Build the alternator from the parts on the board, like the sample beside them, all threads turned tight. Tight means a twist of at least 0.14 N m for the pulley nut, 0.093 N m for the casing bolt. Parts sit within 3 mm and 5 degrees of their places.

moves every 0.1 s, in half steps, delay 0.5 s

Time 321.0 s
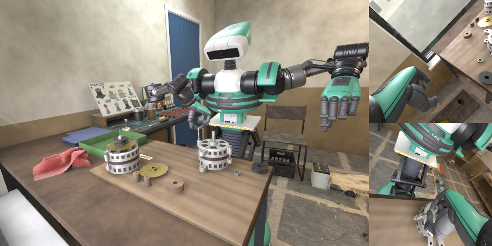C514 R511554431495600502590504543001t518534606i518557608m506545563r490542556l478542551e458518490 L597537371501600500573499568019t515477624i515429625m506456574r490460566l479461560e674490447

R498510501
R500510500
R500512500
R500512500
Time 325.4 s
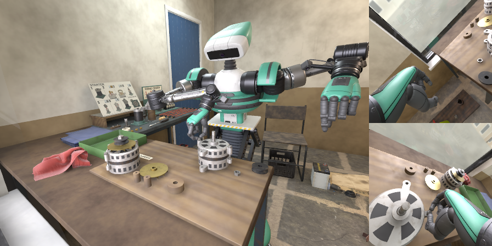C514 R510565432505600498409504458001t516534606i519557608m506545563r490543556l478542551e460527490 L597536371501600500573499568019t515477624i515429625m506456574r490460566l479461560e674490447

Rt501496501i500503500
Rt501496501i500503500
Rt500498500i499503500m500500501
Rt500501500i499503500m500499505r500500503l500500503
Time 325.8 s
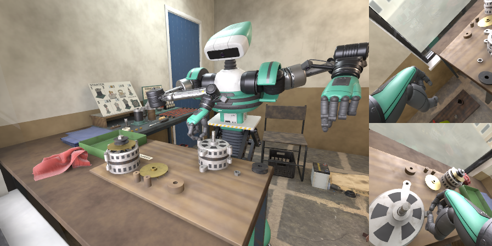C514 R510565431505600498409504458002t515533606i519557608m506545563r490543556l478542551e459524489 L598537371501600500573499568019t515477624i515429625m506456574r490460566l479461560e674490447

Rt501502500m500500506r500498506l500499504
R500500500500476500500m500500506r500499504l501497506e485480512
R500500500500434500500m500500506r500497504l501498503
R500498500500404500500m500499504r500498504l500500502e447470574
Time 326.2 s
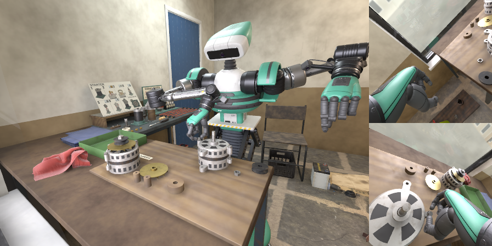C514 R510565431505600499409504458009t516529607i518561608m506545563r490543556l478542551e459524489 L597537371501600500573499568019t515477624i515429625m506456574r490460566l479461560e674490447

R501496502498392501500m500500503l500500502
R500498500497388499500t500500499
R502500499497388499500r500501501e465490587
R501498497497390499500m500500501r500501501l501500501
